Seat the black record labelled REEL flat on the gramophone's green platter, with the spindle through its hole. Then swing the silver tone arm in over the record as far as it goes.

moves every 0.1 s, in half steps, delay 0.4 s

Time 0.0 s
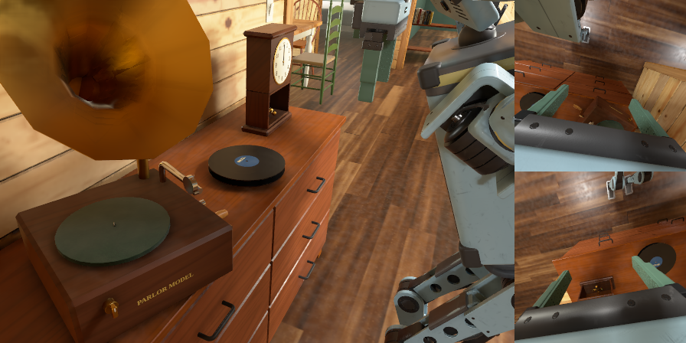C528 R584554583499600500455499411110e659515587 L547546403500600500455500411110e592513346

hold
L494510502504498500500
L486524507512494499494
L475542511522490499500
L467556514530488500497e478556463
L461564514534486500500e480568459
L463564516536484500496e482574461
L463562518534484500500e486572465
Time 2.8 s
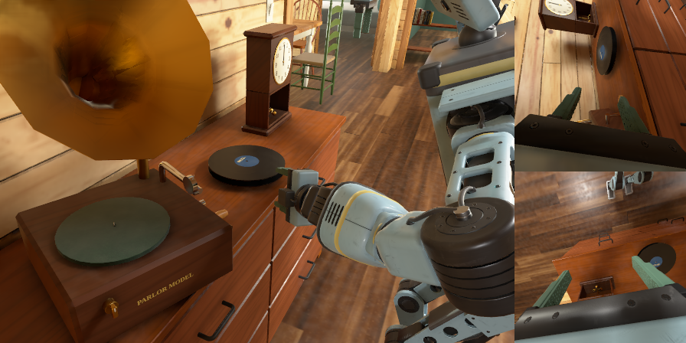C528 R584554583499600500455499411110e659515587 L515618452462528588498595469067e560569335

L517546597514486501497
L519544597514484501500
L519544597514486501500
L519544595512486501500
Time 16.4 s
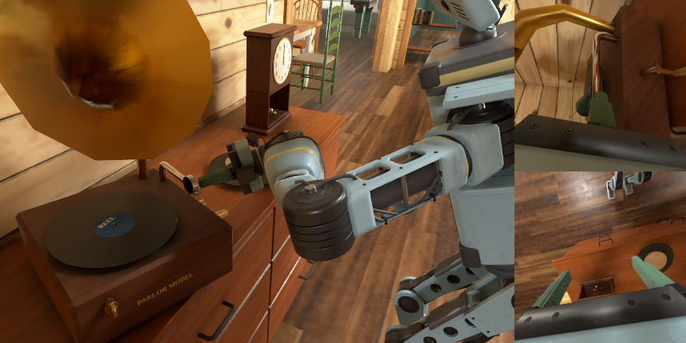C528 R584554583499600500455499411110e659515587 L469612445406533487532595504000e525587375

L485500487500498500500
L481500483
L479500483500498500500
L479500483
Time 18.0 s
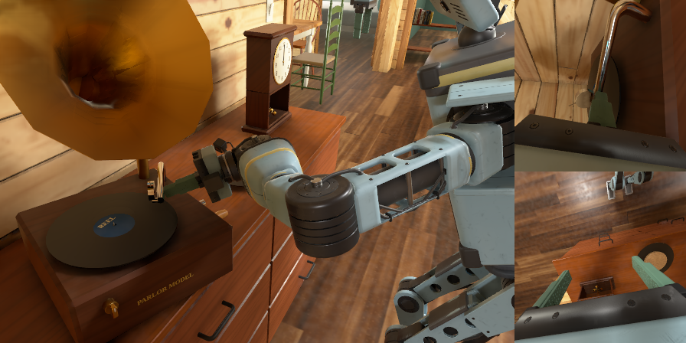C528 R584554583499600500455499411110e659516587 L452612434407533482532595506000e525582371

hold
hold
hold
L496500500
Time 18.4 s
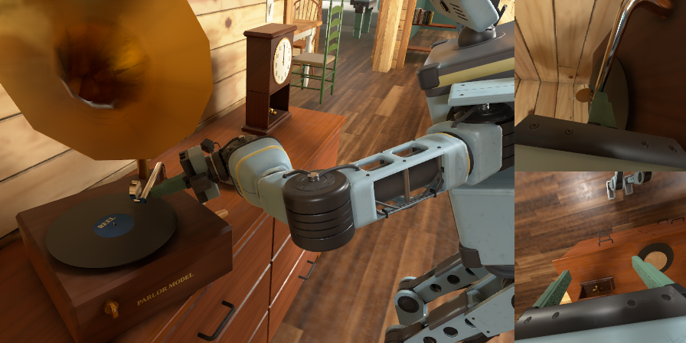C528 R584554583499600500455499411110e659516587 L445612433408532480532595507000e524581373

L492500498
L490500499500498500500
L488500501
L500502500500500500500
hold
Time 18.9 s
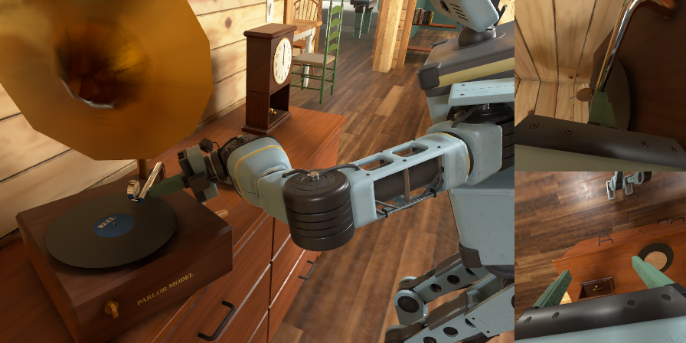C528 R584554583499600500455499411110e659516587 L445612433408533480532595507000e524581373

hold
hold
hold
hold
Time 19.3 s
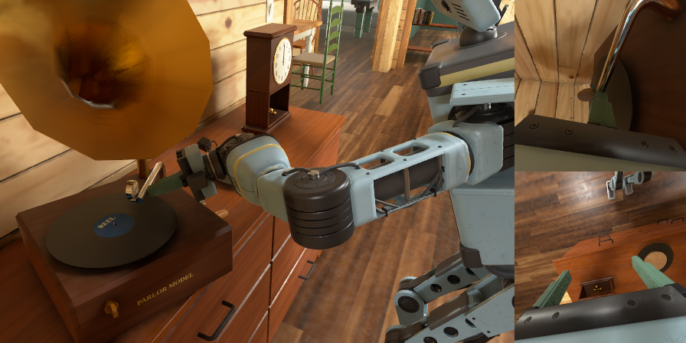C528 R584554583499600500455499411110e659516587 L445612433408533480532595507000e524581374

L520496497
L544490496500500500516
L568482498
L582478504500498500537
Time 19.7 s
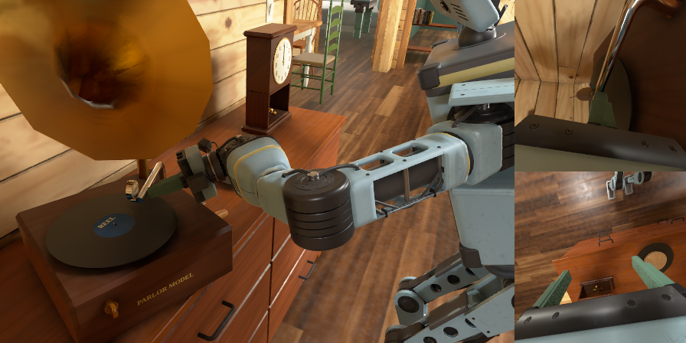C528 R584554583499600500455499411110e659516587 L445612433408532480532595507000e524581374

L591474513
L593472519500500500540e494478506
L593470523500500500530e485458519
L589470523500498500540e480452529
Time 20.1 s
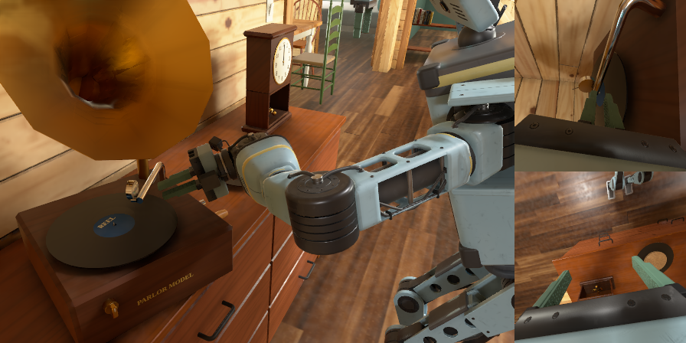C528 R584554583499600500455499411110e659516587 L453610433408532480532595507016e525581370

L569478518500498500527e483466527
L547484514e487474523
L539488512500500500500e487466525
L539488512500500500511e486432535
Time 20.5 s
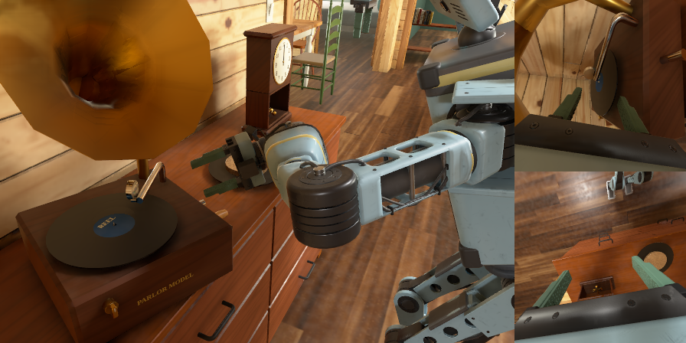C528 R584554583499600500455499411110e659516587 L473604436408533480532595507072e525576371

L537486510e488412539
L532488508e494420544
L520494503e497448526
hold
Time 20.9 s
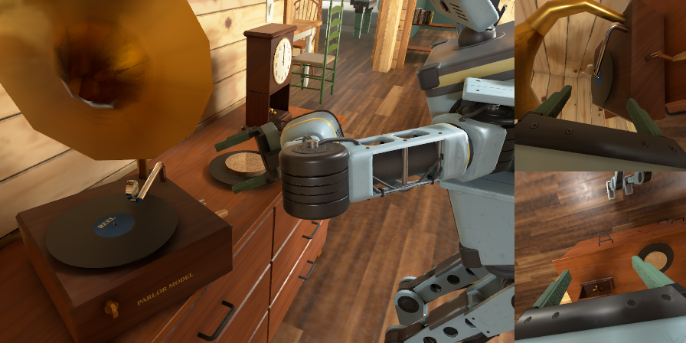C528 R584554583499600500455500411110e659516587 L486600439408533480532595507099e521569376

hold
hold
hold
hold
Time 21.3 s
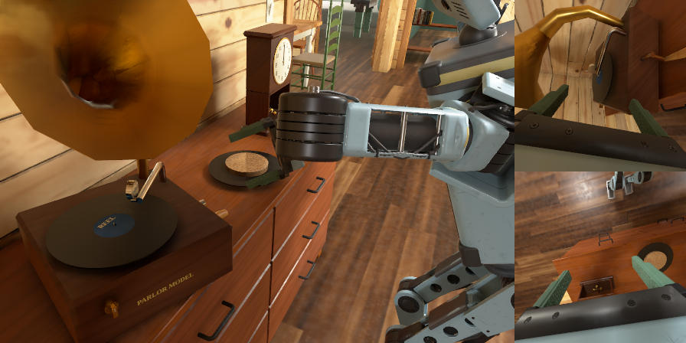C528 R584554583499600500455499411110e659515587 L492598441408532480531595507110e520553384

hold
hold
hold
hold
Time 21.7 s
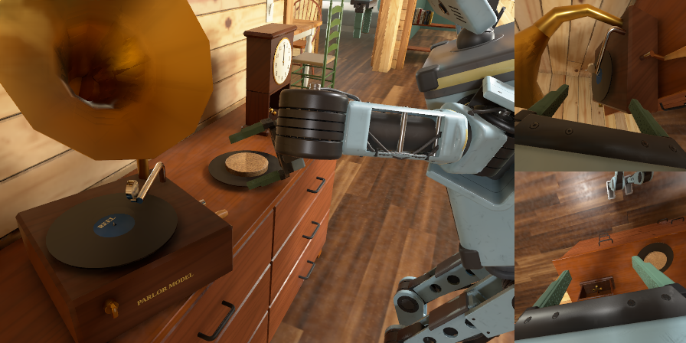C528 R584554583499600500455499411110e659516587 L492598441408533479532594507110e520553384

hold
hold
hold
hold
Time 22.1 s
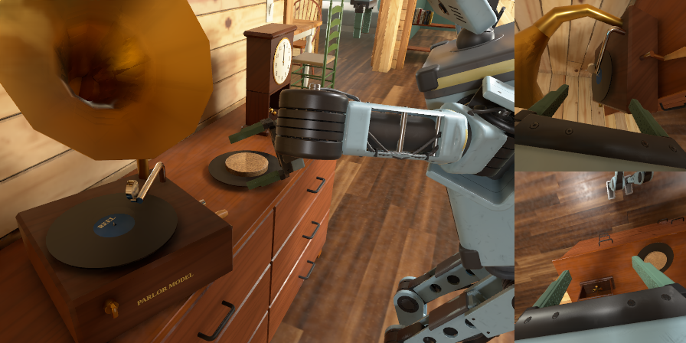C528 R584554583499600500455499411110e659516587 L492598441408533479532594507110e520553384

hold
hold
hold
hold
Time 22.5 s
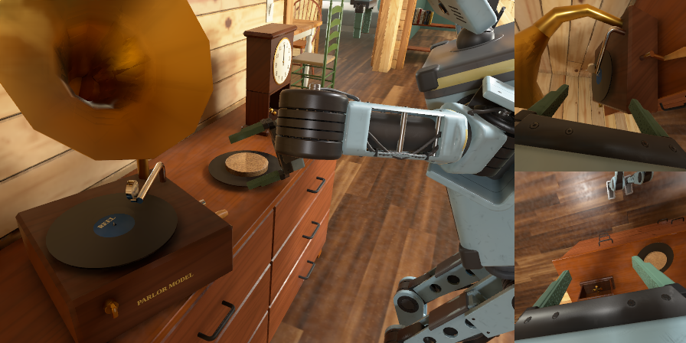C528 R584554583499600500455499411110e659516587 L492598441408533479532594507110e520553384

done
